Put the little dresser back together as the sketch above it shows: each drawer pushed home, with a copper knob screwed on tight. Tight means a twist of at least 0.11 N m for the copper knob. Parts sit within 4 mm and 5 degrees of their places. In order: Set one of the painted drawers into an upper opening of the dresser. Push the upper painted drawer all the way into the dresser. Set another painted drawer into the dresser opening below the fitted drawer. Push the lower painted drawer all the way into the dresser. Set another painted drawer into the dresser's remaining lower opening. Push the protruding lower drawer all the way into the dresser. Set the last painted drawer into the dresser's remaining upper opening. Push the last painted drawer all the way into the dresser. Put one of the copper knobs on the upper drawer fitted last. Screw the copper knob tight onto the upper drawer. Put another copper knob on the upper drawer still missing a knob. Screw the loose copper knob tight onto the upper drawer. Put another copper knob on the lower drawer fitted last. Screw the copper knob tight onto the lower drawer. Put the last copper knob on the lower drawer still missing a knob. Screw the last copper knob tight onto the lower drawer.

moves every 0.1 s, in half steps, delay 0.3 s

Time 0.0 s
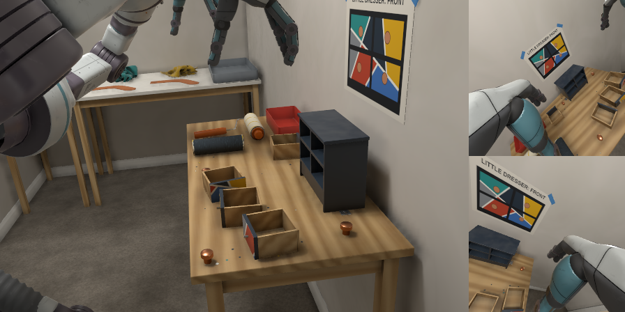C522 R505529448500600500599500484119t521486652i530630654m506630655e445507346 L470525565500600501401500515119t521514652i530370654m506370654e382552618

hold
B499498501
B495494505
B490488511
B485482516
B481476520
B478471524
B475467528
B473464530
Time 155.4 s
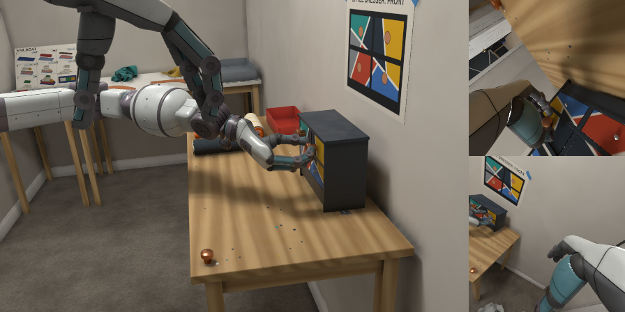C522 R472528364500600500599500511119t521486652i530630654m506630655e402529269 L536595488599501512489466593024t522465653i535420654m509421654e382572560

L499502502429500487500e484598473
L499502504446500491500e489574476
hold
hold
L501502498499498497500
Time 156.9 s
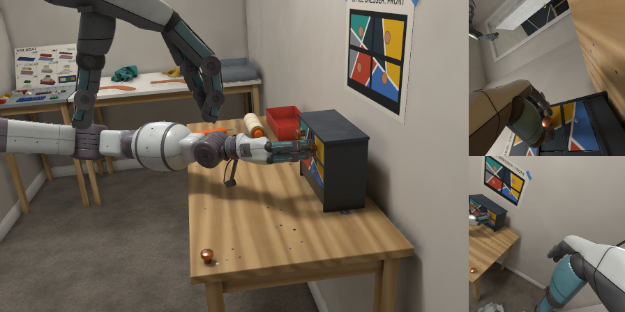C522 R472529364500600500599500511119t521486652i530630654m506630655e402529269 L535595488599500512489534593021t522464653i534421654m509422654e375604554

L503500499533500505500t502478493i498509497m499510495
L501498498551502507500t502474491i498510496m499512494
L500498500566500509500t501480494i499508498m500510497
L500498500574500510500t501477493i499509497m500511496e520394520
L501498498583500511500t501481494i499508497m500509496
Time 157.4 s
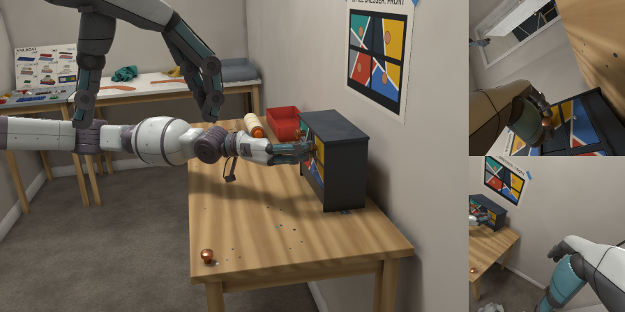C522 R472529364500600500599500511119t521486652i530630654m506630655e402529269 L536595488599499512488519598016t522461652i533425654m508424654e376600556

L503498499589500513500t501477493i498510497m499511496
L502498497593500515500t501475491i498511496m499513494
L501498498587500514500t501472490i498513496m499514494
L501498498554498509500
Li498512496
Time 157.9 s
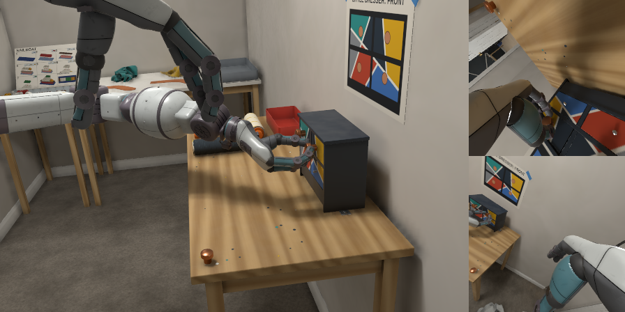C522 R472528364500600500599500511119t521486652i530630654m506630655e402529269 L536595488599498512489448585016t523461652i534425654m509424654e381575560

Lt501474490m499513494
L503500499499500502500t500478492i498510496m499511495
Lt499484495i498507498m500508497
Lm500509497
Lt500487496i499506498m500507497
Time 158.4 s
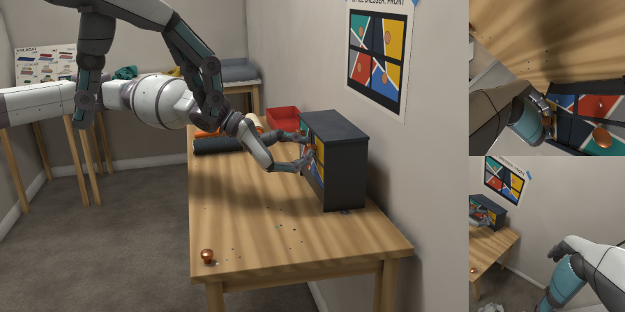C522 R472529364500600500599500511119t521486652i530630654m506630655e402529269 L536595488599499512492423564015t523460652i534425654m508424654e386565557

Lt500496499i500502499m500502499
L503500499496500499500t500500499i501500500m499500500
L501500498491500499500t500501500i500499500m500499500
L501500498478500497500
L501500498445500493500i500499500m500499500
L500502500414500489500t500502500i500497500m500497500
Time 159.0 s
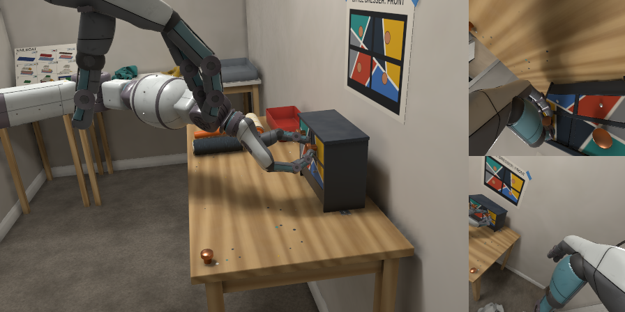C522 R472529364500600500599500511119t521486652i530630654m506630655e402529269 L536595488599500512492424565018t523462652i534423654m508423654e386565557

L498504503408500488500t500502500i500497500
L499504502413502486500t501502500
L498502499418502487500t500501500i500498500m500498500
L498502499418502487500t499501500m500498500
L499502502419500488500i500499500m501498500e483598475
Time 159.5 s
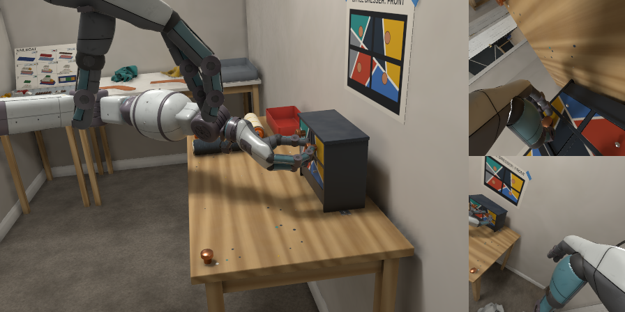C522 R472528364500600500599500511119t521486652i530630654m506630655e402529269 L536595488599501512488474596024t522465653i534420654m508420654e381577560

L501502503446498491500
Li500499500
L500500500
hold
hold
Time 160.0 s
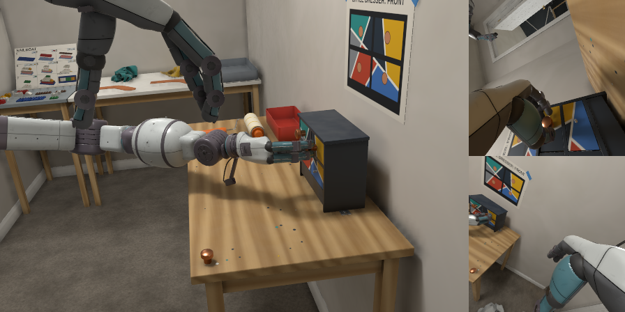C522 R472529364500600500599500511119t521486652i530630654m506630655e402529269 L536595488599501512488534593027t522466653i534418654m509418654e376600556

hold
Lt500499500i499502500m500503500
Lt500497500i499504500m500505500
hold
Lt499497500i500504500m500505500
L500500500503500499500i500504500
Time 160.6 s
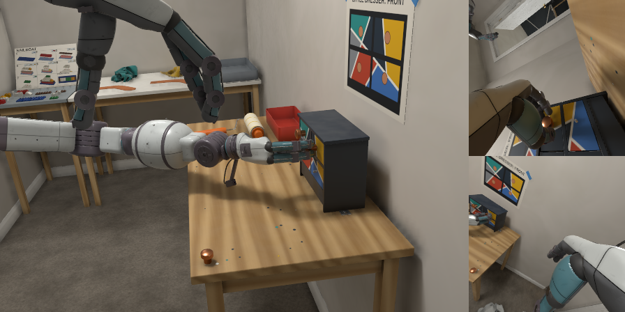C522 R472529364500600500599500511119t521486652i530630654m506630655e402529269 L536595488599500512489534593026t522466653i534419654m509419654e376601555

L500500500507500500500t500502500i500501500m500501500
L499500502522500503500t501492498i500502499m500504498
L502500501540500505500t502481495i499507498m499508496
L503500499564500508500t502474491i498511496m499512494
L501500498582500513500t501479494i498510497m499511496
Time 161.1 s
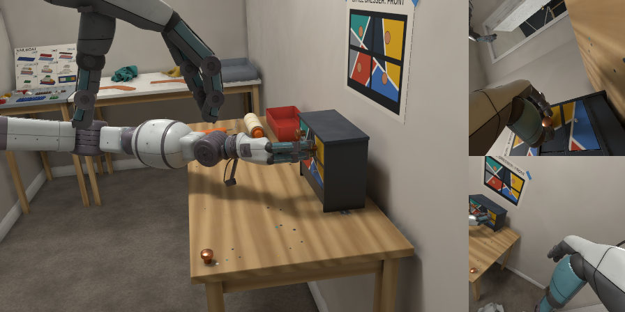C522 R472529364500600500599500511119t521486652i530630654m506630655e402529269 L536595488599500512489530595021t522464653i533423654m509423655e376600555

L501498498591500514500t502478492i498511496m499512495e528380516
L501498498594500514500t502475491i498512496m499513495
L501498498596500515500t502472489i498514495m500515493
L501498498588500515500m500514494
L501498498556500510500t502472490
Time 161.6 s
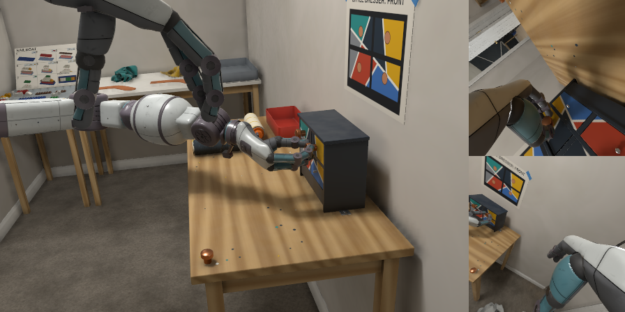C522 R472529364500600500599500511119t521486652i530630654m506630655e402529269 L536595488599499512488465593016t522461652i533424654m508425654e380581560

L501498498523498505500
hold
Lt501477492i499512496m499512495
Lt501482494i499509497m499510496
L501500498497500501500t500494498i499503499m500503499
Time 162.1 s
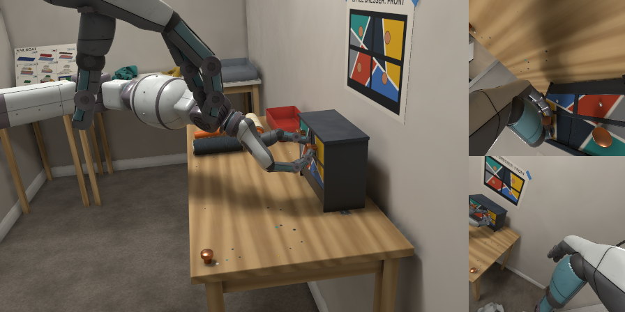C522 R472529364500600500599500511119t521486652i530630654m506630655e402529269 L536595488599499512492423563015t522460652i533424654m509425654e386565557

L501500498496500499500t500501500i499500500m501500500
L500500500491500499500i499499500m501499500
L500500500482500498500i500499500m500499500
L500502500449500493500t500500499i500499500m500499500
L500502500418500490500t500502500i500497500m500497500
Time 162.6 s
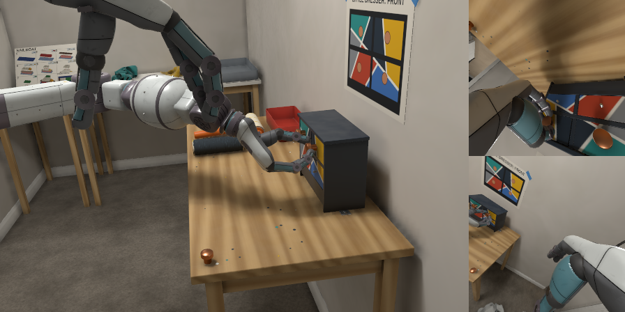C522 R472529364500600500599500511119t521486652i530630654m506630655e402529269 L536595488599500512492425565018t522462652i533423654m509424654e387565557

L499504502408502488500t500503500i500497500
L499502502412502488500
L500502500417500489500i500500499
L499502497419500488500i500499500m500498500
L498506499422500487500
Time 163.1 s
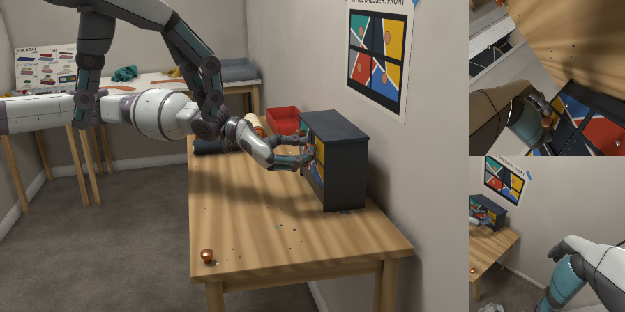C522 R472528364500600500599500511119t521486652i530630654m506630655e402529269 L536595488599501512489473595025t522465652i533419654m509420654e381577560

L499504504443500489500t500500501m500498500
L499502502474500492500
hold
hold
Lt499500500i500499500
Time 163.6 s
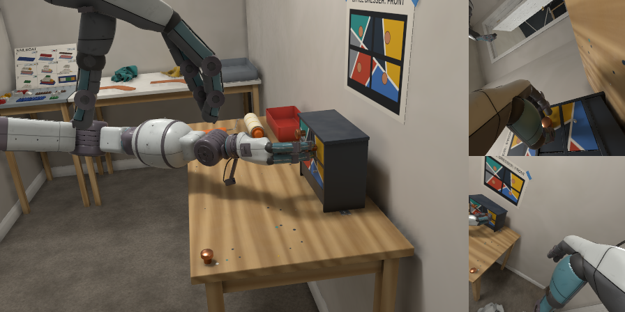C522 R472529364500600500599500511119t521486652i530630654m506630655e402529269 L536595488599501512489534593028t522466653i533418654m509418654e376601555

hold
L502502501
L502502501
L500502500
hold
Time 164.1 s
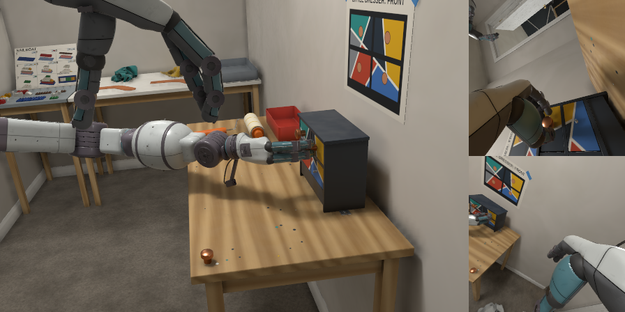C522 R472529364500600500599500511119t521486652i530630654m506630655e402529269 L536595488599500512489534593028t521466653i533417654m509418654e376602555

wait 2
Lt500497500i500501500m500502500
Lt500495500i500503500m500505500
Lt500495500
Lt500495500i500503500m500505500
L500500500502500501500t500501500i500503501m500500499
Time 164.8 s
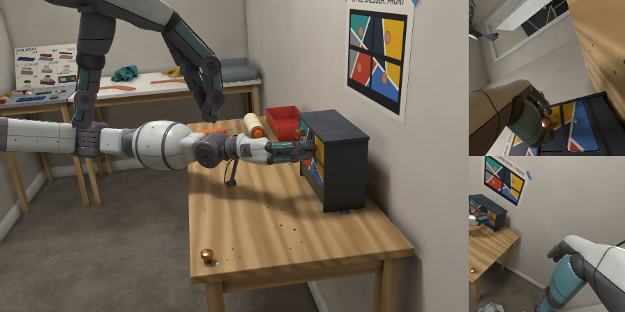C522 R472529364500600500599500511119t521486652i530630654m506630655e402529269 L536595488599500512489534593026t521465653i533418654m509419654e376602555

L500500500506500502500t500501500i500503501
L500500500522500503500i500504500m500500499
L503500499540500505500t501487496i500504498m500506498
L502496501556500506500t502475492i499509496m499512496
L502498501566500509500t503471490i498510496m499513495
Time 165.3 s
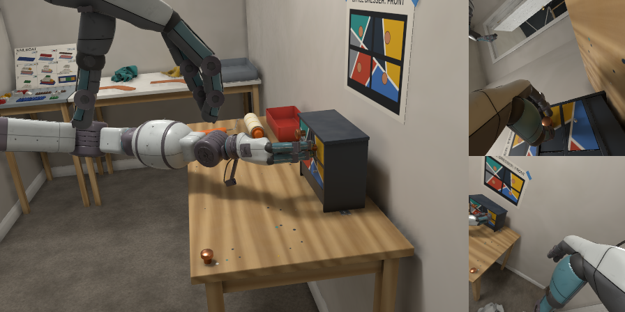C522 R472529364500600500599500511119t521486652i530630654m506630655e402529269 L536596488599500512489531595021t521464654i533422655m509421654e376601555

L500498500574500510500t502471490i498510496m499513495e522400514
L501498498585500513500t501476492i499508497m500511496
L501498496591500514500t501474491i499510497m499513496e532418495
L502498497594498514500t501471489i498511496m499514494
L502498497578498513500t501470489m499515494
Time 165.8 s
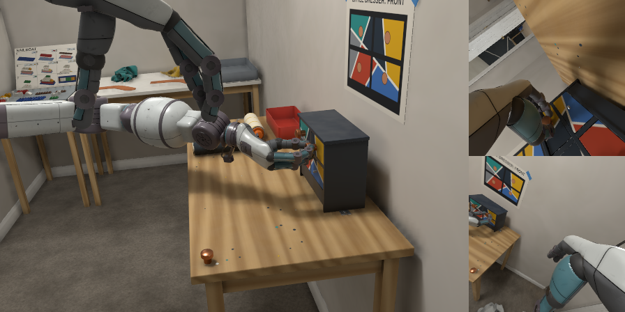C522 R472528364500600500599500511119t521486652i530630654m506630655e402529269 L536595488599498512488474596016t523460653i533425654m509423654e379583560

L502498497542498508500t501472489m500513494
Lt500473490i498510497
hold
Lt499475491i499509497m500512495
Lt499486496i499505499m500507498
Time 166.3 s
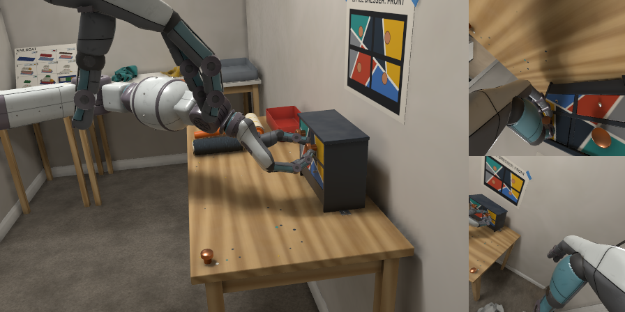C522 R472529364500600500599500511119t521486652i530630654m506630655e402529269 L536595488599499512492423563015t523460653i533425653m508423654e386567557

L502500497497500501500t500499500i500501500m500501500
L502502497493500500500t500501500i500499500m500499500
L504500498488500500500
L504500498469500496500t500500499i500499500m500499500
L501502498434500491500i499499500m500499500
L498504499406502486500t500503500i499496500m500496500
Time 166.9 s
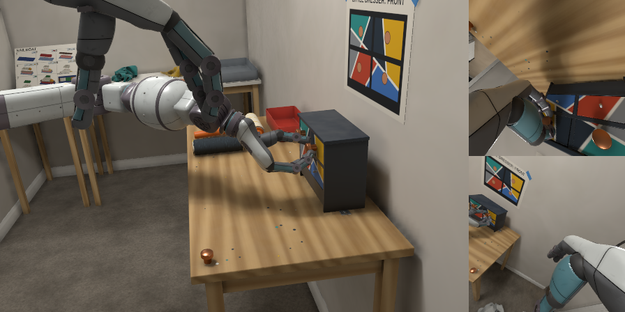C522 R472528364500600500599500511119t521486652i530630654m506630655e402529269 L536595488599500512492425565019t523462653i534424654m508422654e386567557

L499504502396502487500t500502500m500497500
L500502500397502485500
L499502497402500486500t500502500
L498504499411500487500t499501500m500499500
L499502504443500489500t499501500
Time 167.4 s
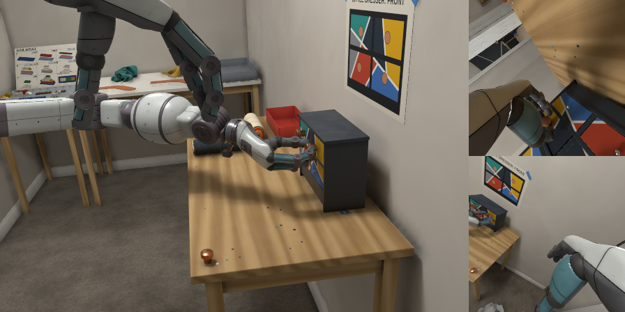C522 R472528364500600500599500511119t521486652i530630654m506630655e402529269 L536595488599501512488483598025t523465653i533420654m508419654e380580560

L499500504477500492500i501499500
Lm501500500
Lm501500500
Lt499498500m501501500
Lt499495500i500503500m500504500
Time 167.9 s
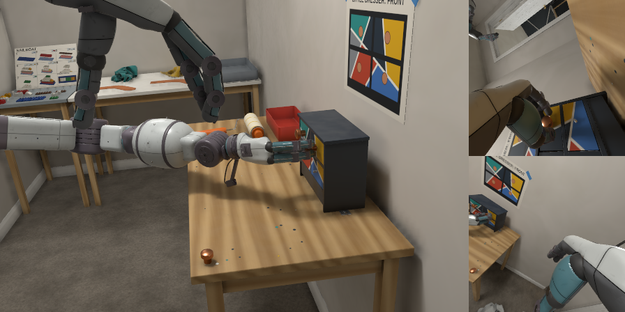C522 R472529364500600500599500511119t521486652i530630654m506630655e402529269 L536595488599500511489534593028t522466653i533419654m508418654e376599556

L501500498
Lt500496500m500504500
L500500500502500501500t500501500i500503500m500499500
Li500503501
L500500500504500501500i500503501
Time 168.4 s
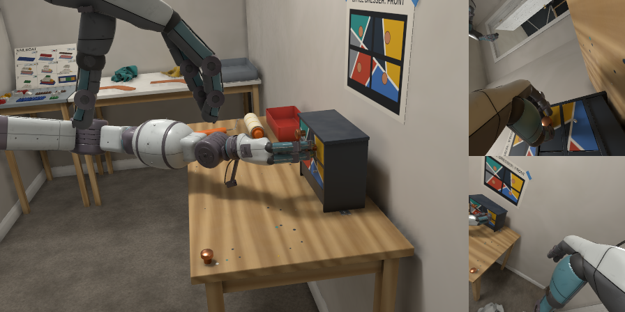C522 R472529364500600500599500511119t521486652i530630654m506630655e402529269 L536596488599500512489534593022t521463653i534421654m509421654e376599556

L500500500521500501500t501494499i499501500m500503500
L500498500542500506500t502484496i499505498m499508498
L501498498566500509500t502483496
L501498498583500511500t501483495i499507497m499508497e521400519
L501496498592500512500t500480494i499508497m500509496e526392512
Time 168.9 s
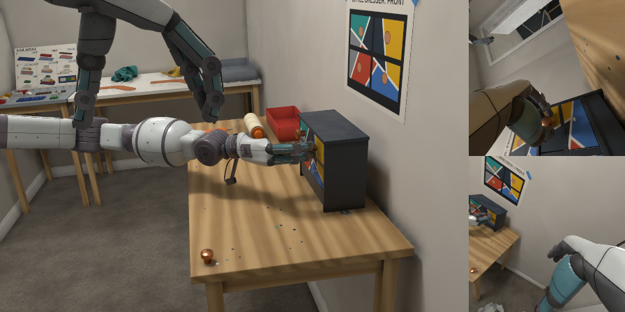C522 R472529364500600500599500511119t521486652i530630654m506630655e402529269 L536596488599499512489524596020t522462653i534424655m509421654e376598556

L502498497594500514500t500478493i498509497m500511496
L502498497594500514500t501475491i498510497m500512495
L502498497588498515500t501472489i498511496m499513494
L502498497557498511500
hold
